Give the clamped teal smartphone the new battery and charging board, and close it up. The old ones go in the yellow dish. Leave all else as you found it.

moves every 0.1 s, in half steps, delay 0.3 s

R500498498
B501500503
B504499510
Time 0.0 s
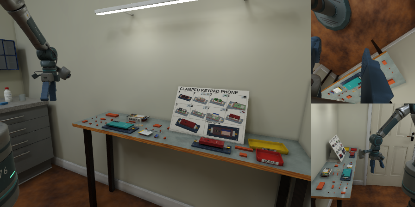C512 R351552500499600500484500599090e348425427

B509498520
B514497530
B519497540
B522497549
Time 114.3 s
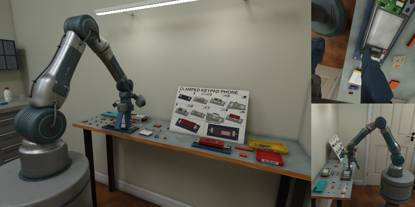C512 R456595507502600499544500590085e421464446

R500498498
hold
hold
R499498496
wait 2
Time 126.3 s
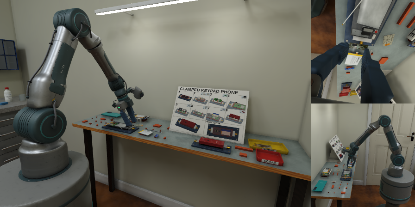C512 R466587509535593510543474587037e414460440

R549478496501468504500
R561472496503462503500
R563474497502460501500
R568476492500456502500
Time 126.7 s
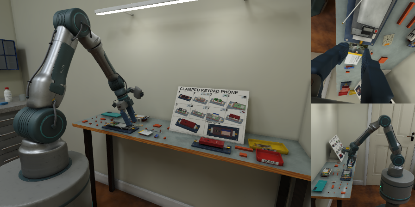C512 R468586510535593511539475589037e415460440

R577478487500452502500
R584482480500452500500
R588486472500450500500
R591488470500448498500
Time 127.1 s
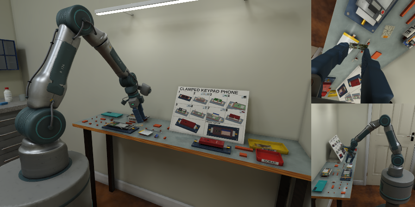C512 R482581509528594522512474596037e420459435

R595488469500446498500
R597490466500446500500
R599490466500446500500
R599488466500446500500
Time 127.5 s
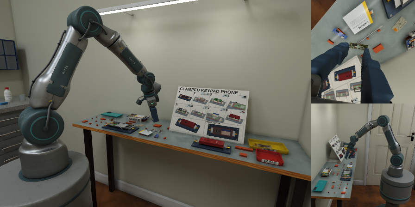C512 R501578504517594530477474594037e431462432

R597488466500446498500
R599488466500446498500
R599488466500448500500
R599488466500448500500
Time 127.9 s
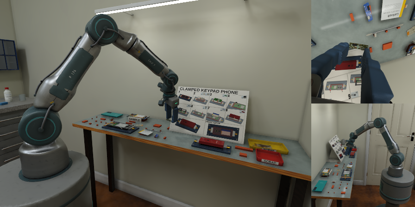C512 R523576497504594535442473577037e447470431

R596488464500448498500
R566492474500464498500
R524496490
hold
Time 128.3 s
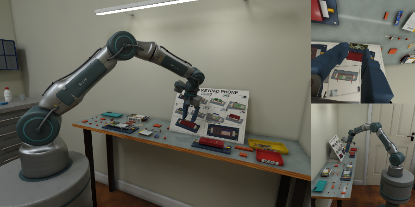C512 R544574490490593534417473549037e466485431

R494494501500500498500
hold
B500496500
B500487500
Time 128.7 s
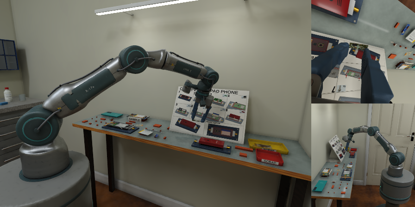C512 R553573486486593533410474535037e474495431

R500498498 B500475500
B499464500
R500498498500500502500 B499455500
B499447500
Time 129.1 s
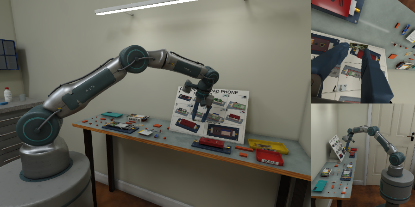C512 R554573486486594532410474535037e476495430

B500440499
B499435499
B499433499
R496496499 B499432500
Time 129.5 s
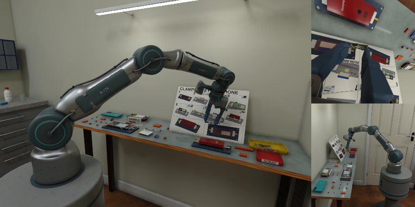C512 R571573477485593532410474535037e493495422

B499433500
B499436499
B499442499
B500449500
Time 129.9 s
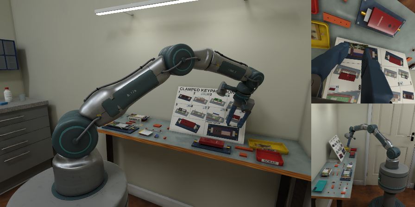C512 R597573464485593533410474535037e518495410

B500457500
B500467499
B499478499
B500489500
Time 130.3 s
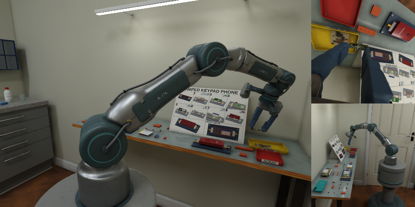C512 R619574453485593533410473535037e540495398

R496496499500500498500
hold
hold
hold
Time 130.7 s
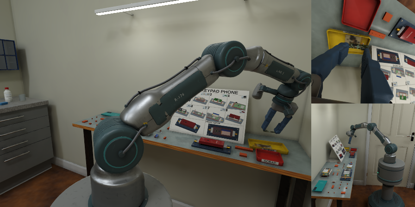C512 R629573448485593533410473535037e550495394

hold
hold
R509526510499500496500
R520554522499498494500
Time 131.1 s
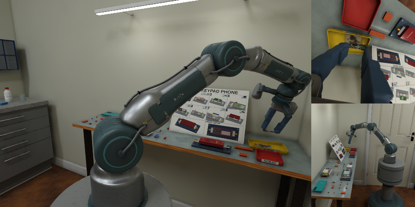C512 R628573448486594532410474535037e550495394

R524568529499498494500
R521560526499500494500
R513552518
R507546513
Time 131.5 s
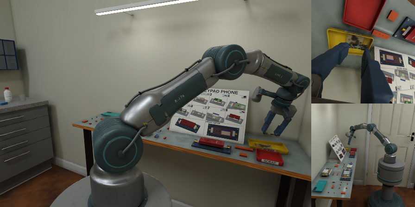C512 R631579451487594531409476535037e552499396

R504538507
R501528506500500498500
R499520502
R496514501
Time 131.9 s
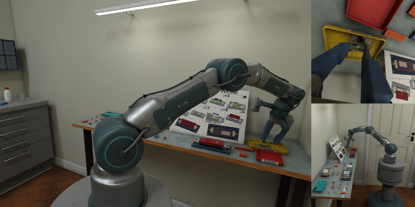C512 R634592455489595531409478535037e555508399

hold
R498500499
hold
hold
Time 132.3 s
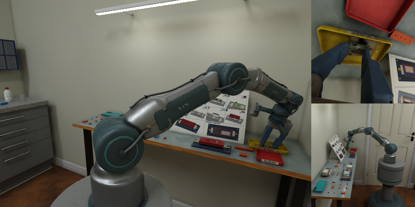C512 R635598456490595530409479535037e556510400

hold
hold
R495496497
R493496498
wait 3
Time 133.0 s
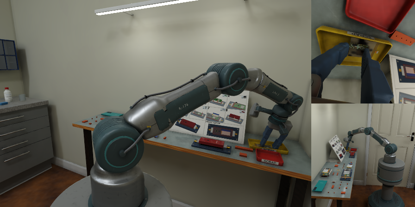C512 R635598456490595530409479535037e556510400

R498498500
hold
R498498499
hold
hold
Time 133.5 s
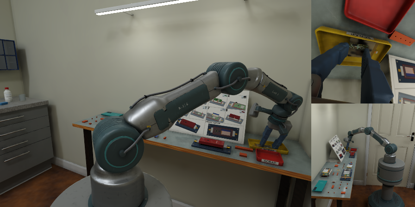C512 R634598456490595530409479535037e556510400

R498498499500500500510
R498498499500500500505
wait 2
R496494501
R494484501
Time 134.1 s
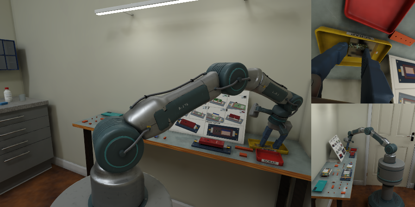C512 R634598456490595530409479535045e556510400

R494472501
R496464499
R498460499
R498460499
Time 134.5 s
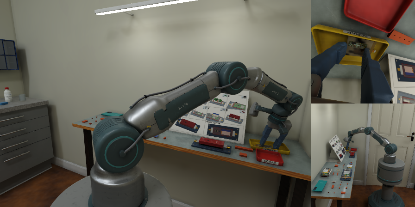C512 R634597456489595530409479535042e556509400

R498470499
R498484499
hold
hold
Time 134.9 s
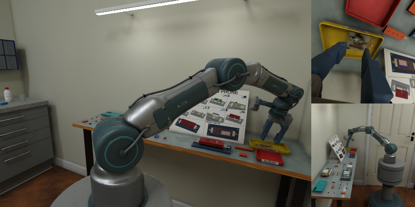C512 R634589456490595530409479535042e555507400

R483476473
R467458448500502500510
R448450447500510498500
R431462463498522499500
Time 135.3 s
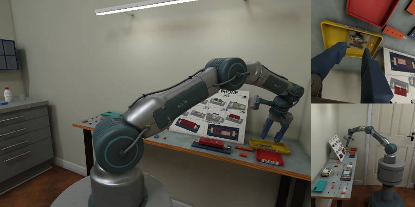C512 R634588456489595530409479535042e555506399

R417476487496536499500
R405488507495546497500
R399496518493550498500
R399496518494552499500
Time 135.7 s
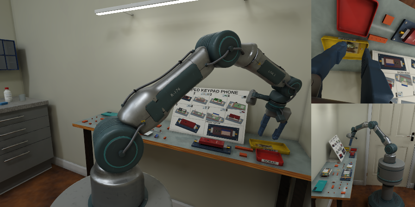C512 R623580446494595531413480546042e544488393

R401496518494552499500
R401496516495552497500
R401494516495552497500
R407494514496548499500
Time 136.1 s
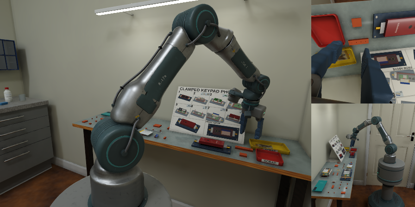C512 R602579450506596526436483575052e526472393

R441496510496530501500
R478498503498512500500
hold
hold
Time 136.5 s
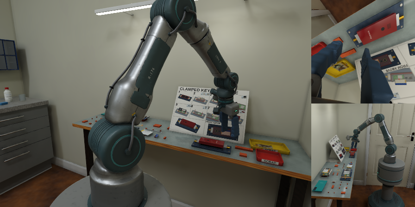C512 R582578453516597519466487593052e510463393

hold
B500506500
B500515500
B500527500
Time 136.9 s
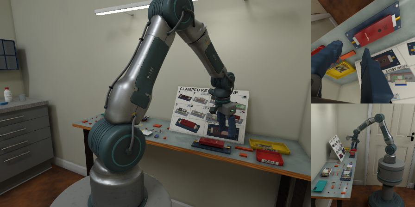C512 R582579454516597518469488594052e508462393

B501537500
B501547500
B501555500
B501561500
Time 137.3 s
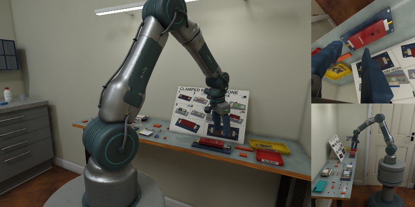C512 R575579457516597518469488594052e503462396

B501565501
B501568501
B501569500
B501567500
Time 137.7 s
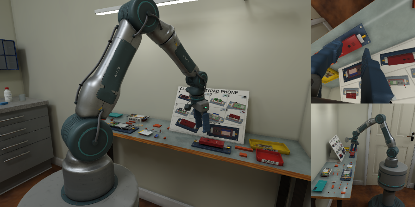C512 R553579468516597518468488594052e483462406

B501564500
B500559501
B500552501
B501543500
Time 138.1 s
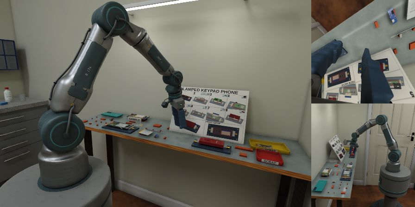C512 R527579481516597518468488594052e457462419

B501534500
B500523500
B500512500
hold
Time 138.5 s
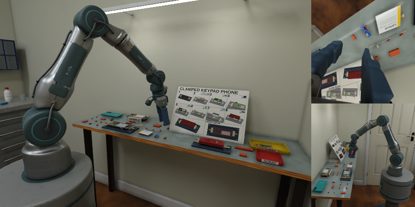C512 R508578490516597518468488594052e437462429

hold
hold
hold
R498498500500506500500
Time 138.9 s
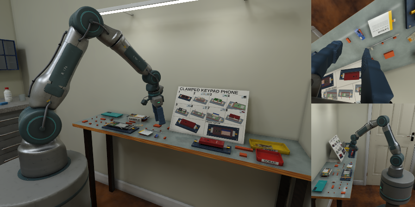C512 R504579492516597518468488594052e431462432

R504508501500532500500
R511520503500558500500
R514528505500566500500
R511532503500560498500
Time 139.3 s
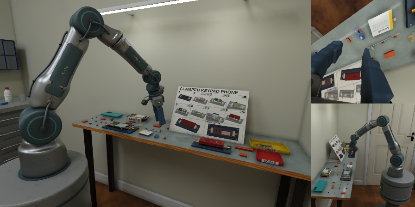C512 R505579492516597517473488595052e431462432

R506544501501546498500
R502550501501532498500
R500534500
R498510500500504500500
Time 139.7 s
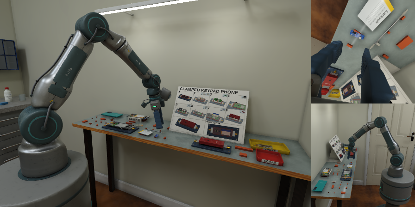C512 R508586493522597508517488598052e434465437

hold
hold
R496514499
R493530498
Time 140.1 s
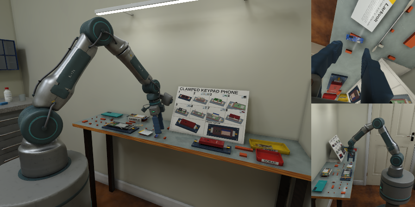C512 R508592493523597506527488596052e437468440

R493524498
hold
hold
hold
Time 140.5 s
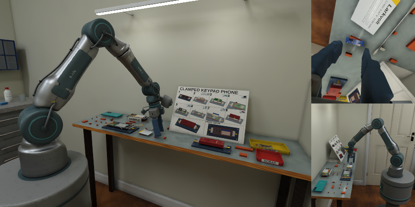C512 R507597493523597506526488596052e439469442

R498504500
R498510500
R500512500
R500508498500502498500
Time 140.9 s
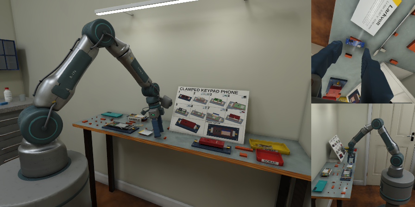C512 R507597493523597506526488596052e439470442

R497504497
R494500493
hold
hold
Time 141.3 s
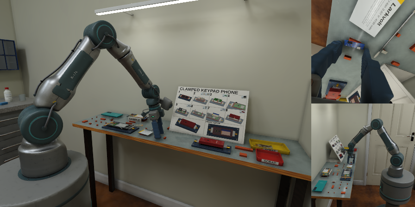C512 R508599493523597506527488595052e440471443

hold
R498498500500500500490
hold
hold
hold
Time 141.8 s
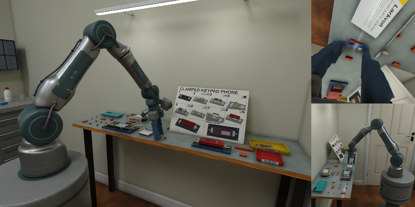C512 R507600492523597506527488595052e440471443

hold
R500496498500500500497
R500496498500500500497
R498498499500500500497
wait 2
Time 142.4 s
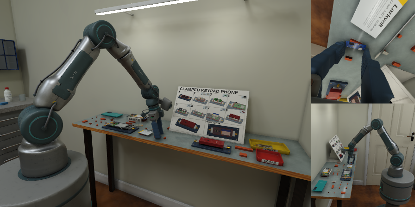C512 R507600493523597506527488596044e440471443

hold
R498486499
R498474499
R498460499
R500456500
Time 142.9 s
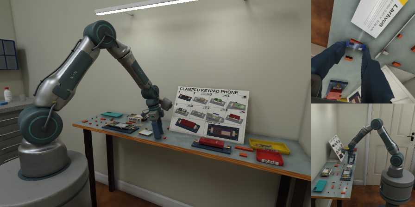C512 R507600492523597505527488596044e440471443

R498468499
hold
hold
hold
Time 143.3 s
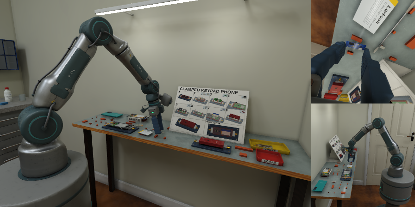C512 R507592492523597506527488596044e437468440

hold
R462492520497506488500
R425486539492512475500
R403482550489514470500
R407482549489514470500
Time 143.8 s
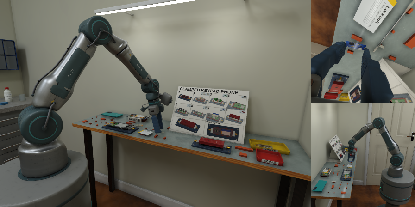C512 R507592492523597506527488596044e436467440

R410484546491516471500
R412484546491516471500
R420490542489512474500
R429500538490510478500
